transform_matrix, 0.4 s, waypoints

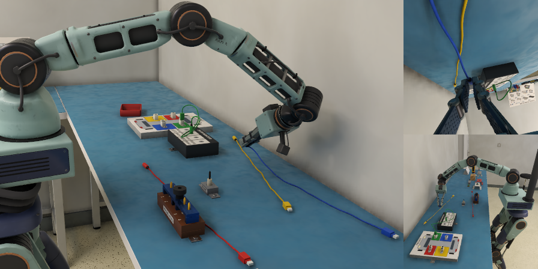R 638 37 66, -4 81 -58, -100 -4 0, 10. Base. Camera -88 -997 479, 46 84 -30, 88 -48 2
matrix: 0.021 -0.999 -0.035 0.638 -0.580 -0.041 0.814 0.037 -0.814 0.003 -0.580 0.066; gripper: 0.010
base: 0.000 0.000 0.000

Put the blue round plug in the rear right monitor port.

matrix: 0.103 -0.942 0.319 0.604 -0.747 0.139 0.650 0.061 -0.657 -0.305 -0.689 0.124; gripper: 0.000
